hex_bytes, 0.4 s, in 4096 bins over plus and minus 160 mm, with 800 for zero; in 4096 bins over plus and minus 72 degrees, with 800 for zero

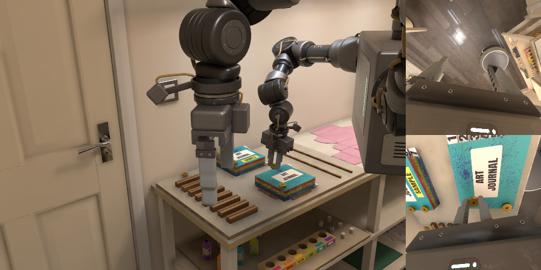R 236 632 1340, -8 99 10, 67 13 -73, 22. L 13 274 543, 0 100 0, 25 0 97, 110. Base. Camera 1521, -1 35 94, 100 4 0

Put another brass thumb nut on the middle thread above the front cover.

6328F27CD83E8956F2DBF800800800800800800000800800800
